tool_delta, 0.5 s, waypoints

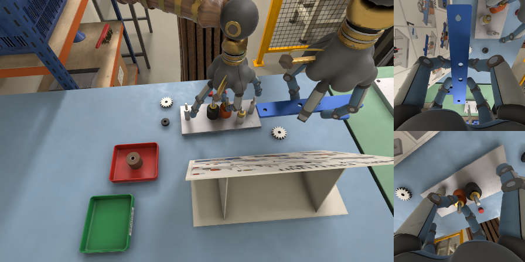R 80 551 445, -1 100 0, -36 0 93, 18, tips 0 -18 179, 116 0 177, 0 19 179, -116 0 177. L 265 421 330, 0 100 0, -77 0 63, 55, tips 0 38 179, 37 -1 178, 1 -37 178, -37 1 178. Base. Camera 630, -3 85 52, 100 3 0

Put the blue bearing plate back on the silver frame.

R500500504500500500485t500504498i500500500m500494498r500500500 L500500499500500500485t501490496i487509495m491513494r511491496 B500500500
